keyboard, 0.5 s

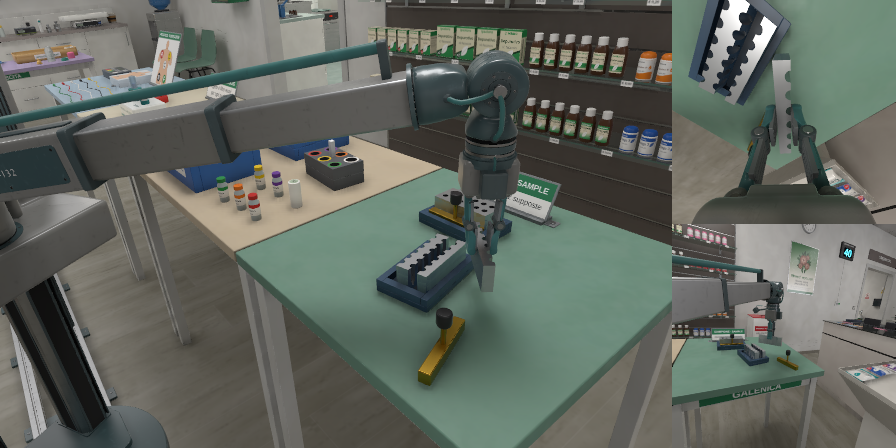R 187 369 598, 0 100 0, 100 0 -8, 16. Base. Camera 1340, -3 48 88, 100 7 0

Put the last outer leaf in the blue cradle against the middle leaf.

> a50 r2 w49 e20 x15
